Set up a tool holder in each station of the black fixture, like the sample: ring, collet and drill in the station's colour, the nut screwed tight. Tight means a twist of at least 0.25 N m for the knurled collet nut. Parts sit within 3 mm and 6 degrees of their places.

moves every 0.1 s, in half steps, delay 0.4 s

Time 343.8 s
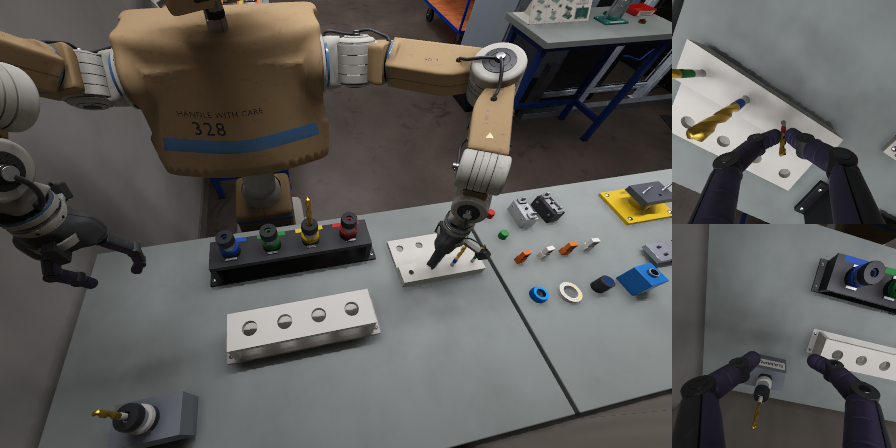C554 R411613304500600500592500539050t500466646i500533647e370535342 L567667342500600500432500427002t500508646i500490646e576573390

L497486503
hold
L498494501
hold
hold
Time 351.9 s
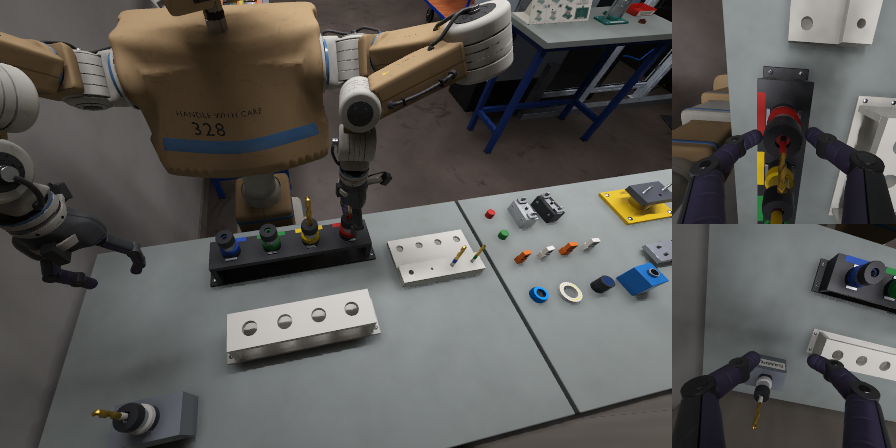C554 R411613304500600500592500539050t500466646i500533647e370535343 L511648360500600501530501405044t500530646i500470647e555551374

Lt500480492i500530488
Lt500472488i500541480
L499498502500506500500
L498496501500540500500t500473488e498496501
L498496501500576500500i500540481
L499496502500596500500
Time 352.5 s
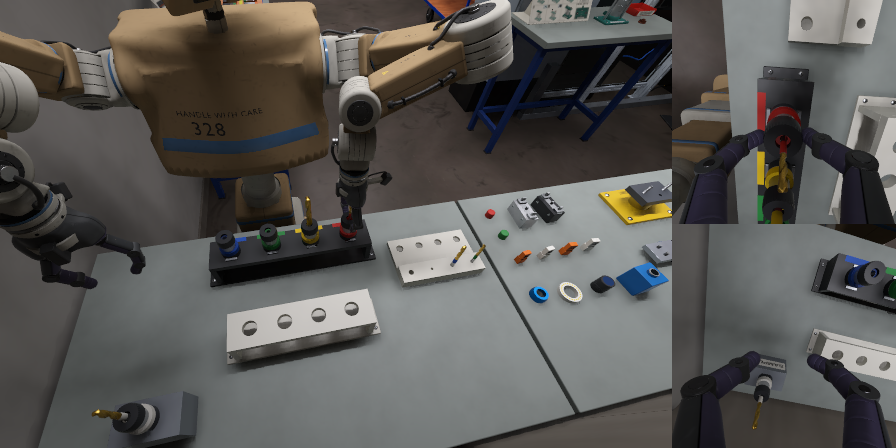C554 R411613304500600500592500539050t500466646i500533647e370535342 L511648360500600501530500405035t500525646i500474646e555551374

L499496502500600500500t500473489e500498500
L499496502500598500500
L499496502500600500500
L499496502499602502500e501496502
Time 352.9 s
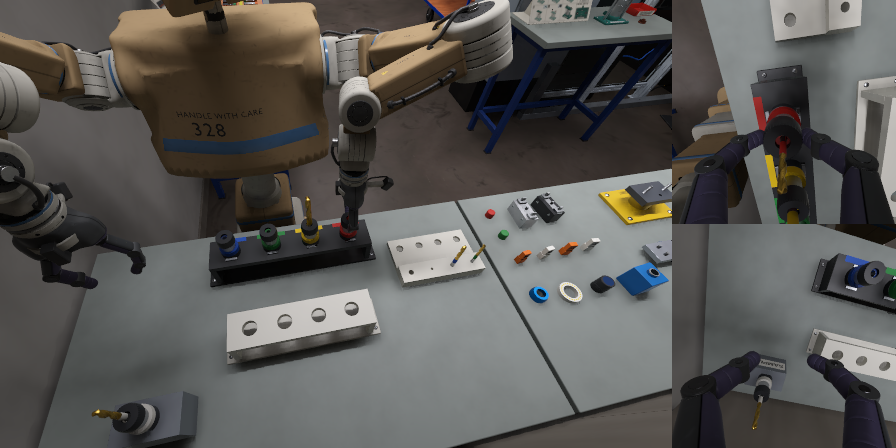C554 R411613304500600500592500539050t500466646i500533647e370535343 L511648360500600501492501400034t500524645i500474646e555551374

L499496502499600502500
L501496502500600500500
L501496502500600500500
L499496502500600500500
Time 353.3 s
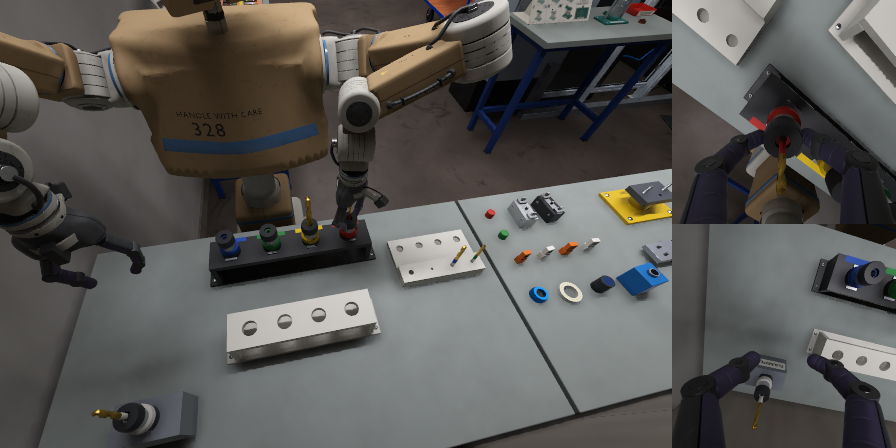C554 R410613304500600500592500539050t500466646i500533647e370535343 L510648360500600501428501431034t500524645i500474646e554551374

L499496502500598500500e500498500
L499496502500600500500
L499496502500594500500
L499496502500560500500
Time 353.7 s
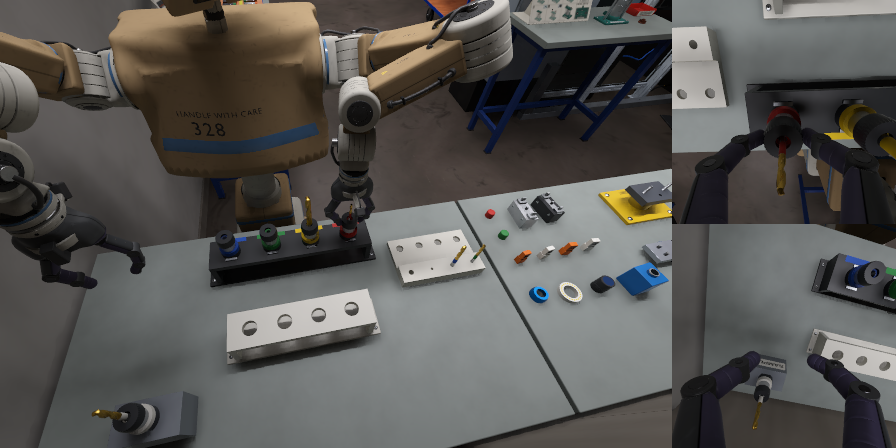C554 R410613304500600500592500539050t500466646i500533647e370535343 L510648360500600501401500489034t500525645i500474646e555551374

L501496502500524500500
hold
hold
Lt500479492i500531487
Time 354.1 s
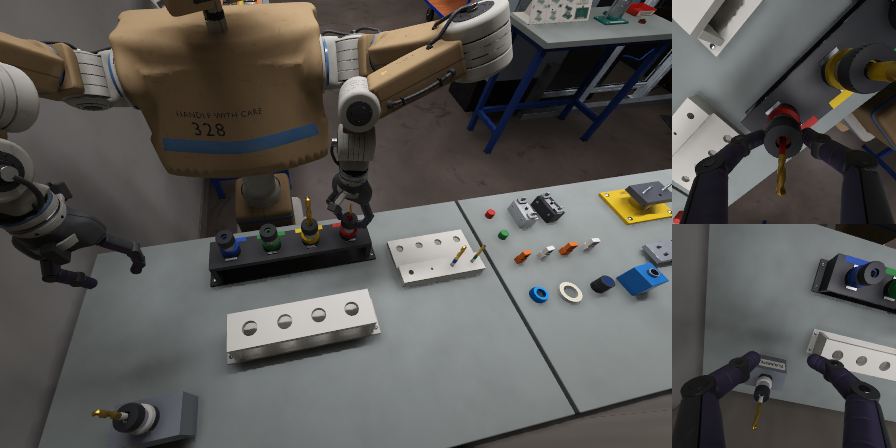C554 R411613304500600500592500539050t500466646i500533647e370535343 L510648360500600501421500561034t500525645i500474646e554551374

Lt500493498i500511497
Lt500501500i500499500
Lt500503500i500497500
Lt500504500i500495500
Lt500507500i500491500
Lt500508500i500493500
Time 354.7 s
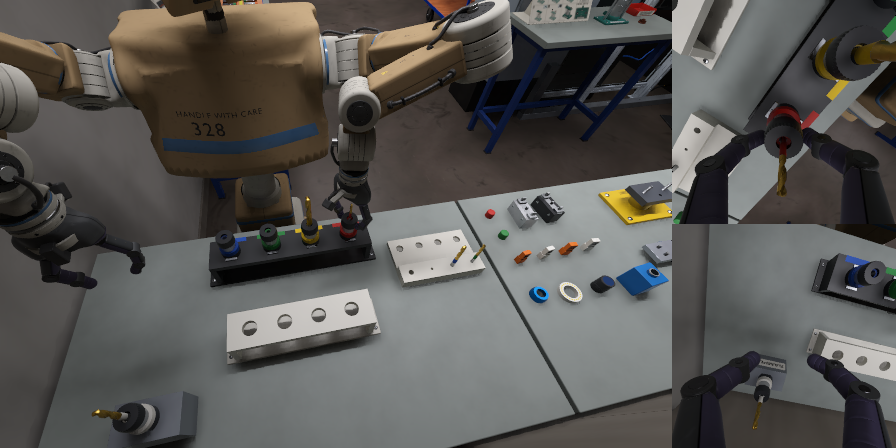C554 R410613304500600500592500539050t500466646i500533647e370535343 L510648360500600501423500564035t500526646i500474646e555551374

Lt500505500i500496500
Lt500501500
hold
hold
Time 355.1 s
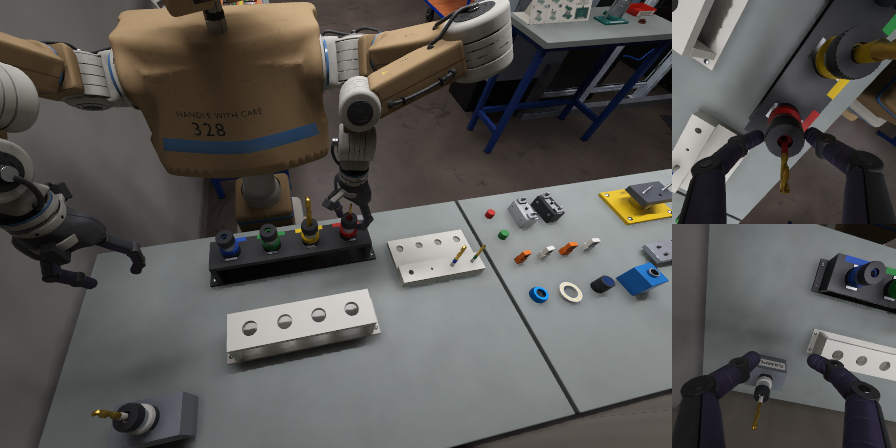C554 R411613304500600500592500539050t500466646i500533647e370535343 L511648360500600501423500564045t500531646i500470646e555551374

hold
L498478501500498500500
L499454502500496500500t500494500i500506500e500468523
L501426502500484500500t500488500i500512500e503452540
L503404503500474500500t500488500e506448552
L508394502500468500500t500497499i500504499e507450558
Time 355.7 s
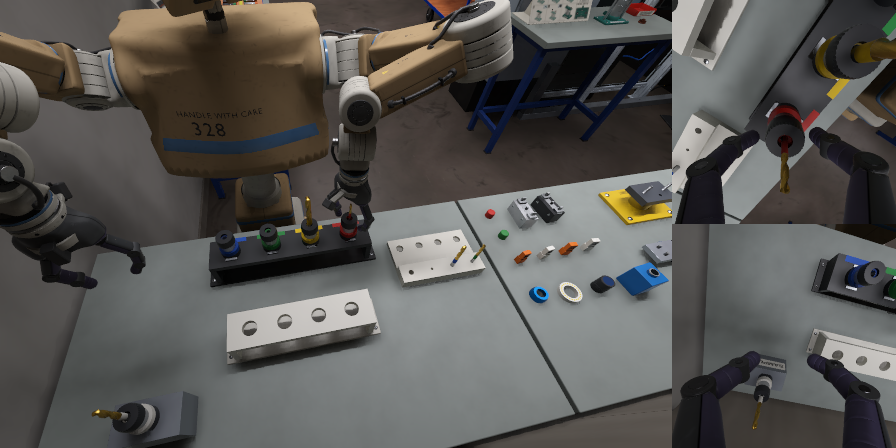C554 R411613304500600500592500539050t500466646i500533647e370535343 L511647360500600501423500564053t500535646i500466646e555550375

L515396500500464500500t500489497i500517495e507456558
L528424497502468501500t500496499i500506499
L541456495502472501500t500486496i500519494
L560490492501470498500t500503502i500496503
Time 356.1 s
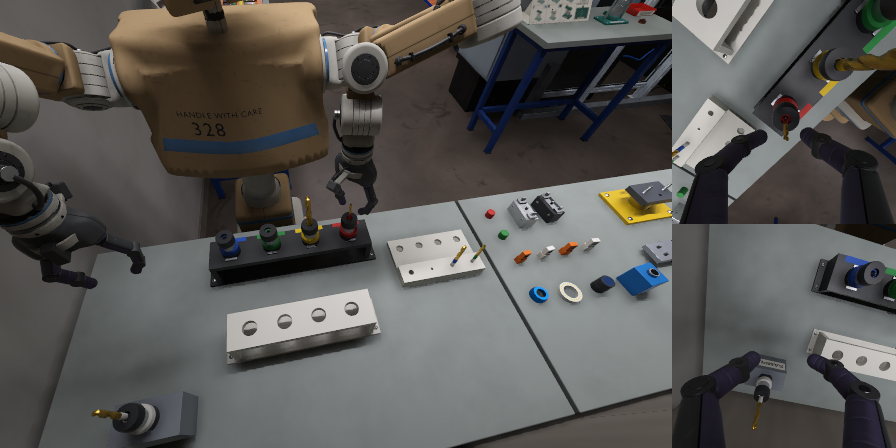C554 R411613304500600500592500539050t500466646i500533647e370535343 L511631360500600500415500553032t500524646i500476646e556542383

L576516490501468498500i500494503e526512526
L586528491501464498500e530518527
L590530492501462498500e535528522
L590530490499460498500
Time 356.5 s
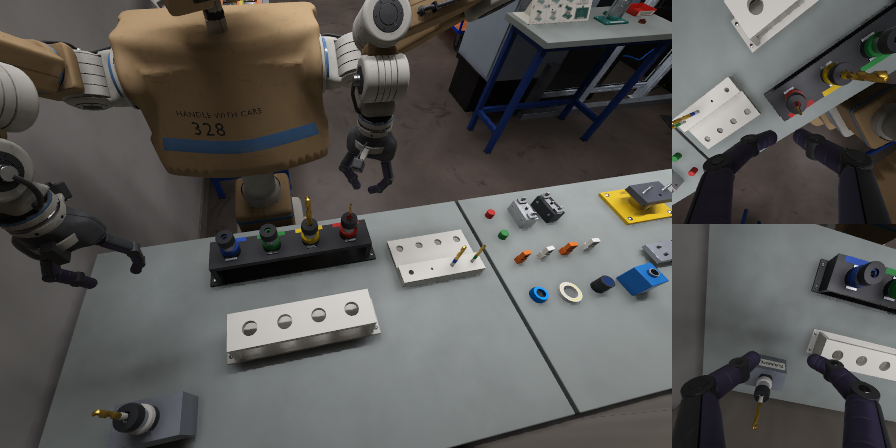C554 R411613304500600500592500539050t500466646i500533647e370535342 L519618359499600500405499532010t500515643i500488643e559536394

L588530490499460498500
L590530490499460498500
L590530490499462498500
L591530488499462498500
